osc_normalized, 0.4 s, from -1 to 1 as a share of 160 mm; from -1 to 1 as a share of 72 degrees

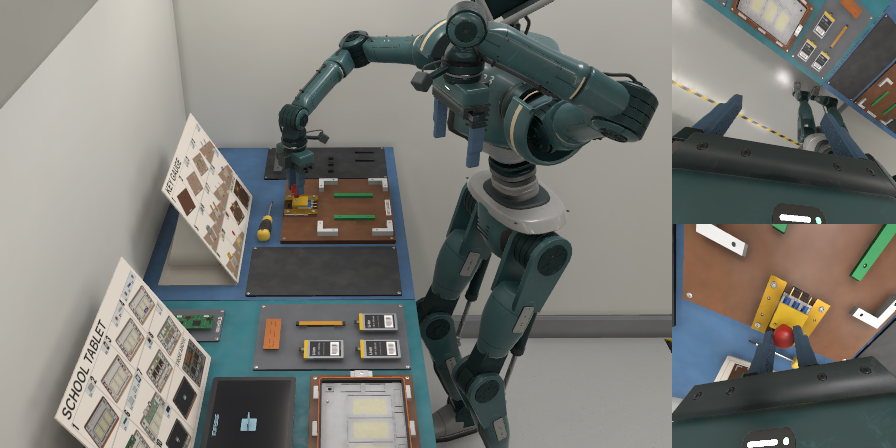R 430 -344 70, 0 0 -100, -32 95 0, 26. L 360 379 521, 0 0 -100, 0 -100 0, 110. Base. Camera 960 1428 1109, -29 -80 -53, -94 34 0

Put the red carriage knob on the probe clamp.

[0.023, 0.006, -0.040, 0.000, 0.000, 0.000, 0.99, 0.000, 0.000, 0.000, 0.000, 0.000, 0.000, -1.00, 0.000, 0.000, 0.000]
